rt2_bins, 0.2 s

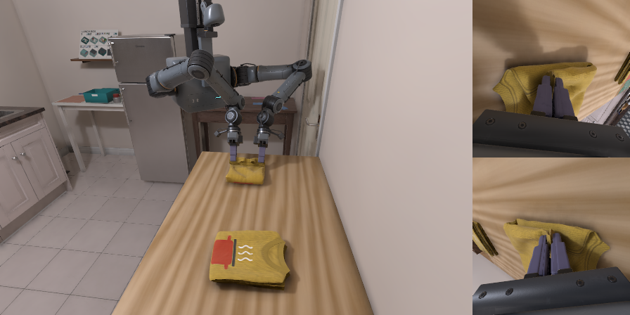R 405 -11 47, 52 -29 -80, -66 46 -60, 8. L 483 99 47, 46 -39 -80, 65 -46 60, 7. Base. Camera 1354 -482 624, -78 40 -47, 46 89 -2

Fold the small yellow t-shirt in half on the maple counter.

0 128 128 128 128 128 128 194 128 128 128 128 128 128 195 128 128 128
